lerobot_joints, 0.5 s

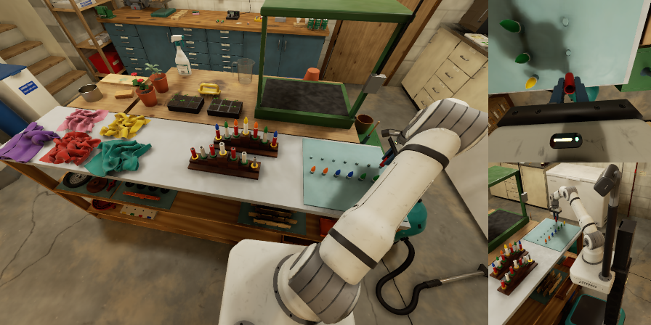R joints 39 54 69 0 58 -125, 588 -426 66, 0 0 -100, 100 -7 0, 19. Torso joints 562. Base. Camera -1 158 707, 62 7 -79, 11 -99 0
{"j1.pos": 38.9, "j2.pos": 54.0, "j3.pos": 68.5, "j4.pos": 0.2, "j5.pos": 57.5, "j6.pos": -124.8, "grip.pos": 17, "t1.pos": 562.2, "forward.pos": 0.0, "left.pos": 0.0, "turn_left.pos": 0.0}

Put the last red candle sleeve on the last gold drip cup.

{"j1.pos": 31.8, "j2.pos": 41.1, "j3.pos": 87.5, "j4.pos": 0.3, "j5.pos": 51.6, "j6.pos": -117.7, "grip.pos": 0, "t1.pos": 562.2, "forward.pos": 0.1, "left.pos": 0.0, "turn_left.pos": 0.0}
